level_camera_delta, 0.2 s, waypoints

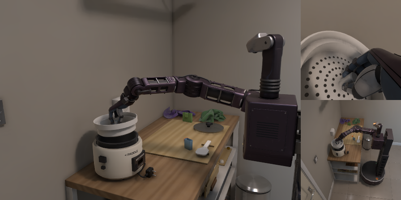R -163 360 1105, -2 100 -1, -89 -2 45, 8, tips 11 29 104, 22 47 105, 4 51 105, -8 36 47, -18 35 43. Base. Camera 588, -1 22 97, 100 3 0

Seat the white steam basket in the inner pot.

R500500500500500500492t504525489i496488495m501487494r500500500l501499501 B500500500
